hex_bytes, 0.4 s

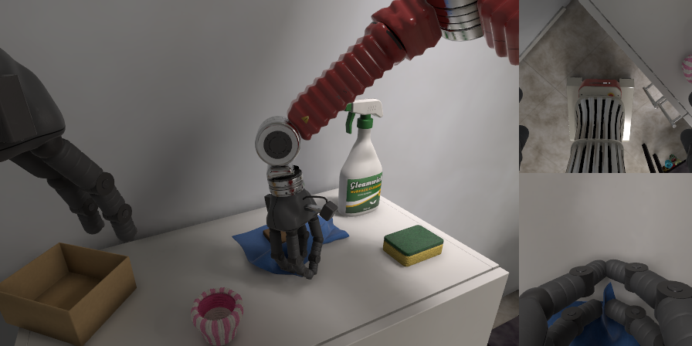R 57 406 497, 15 98 -12, -67 1 -74, 0, tips 18 -5 148, 18 6 149, -18 6 147, -18 -10 147. L -166 151 183, 0 100 0, 37 0 93, 126, tips 18 74 147, 18 -74 147, -18 -74 147, -18 74 147. Camera 427, -2 40 92, 100 5 0

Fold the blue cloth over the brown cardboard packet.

77478C666996695338FFF800800800800800800800800800800800800800800800800800800000800800800800800800800800800800800800
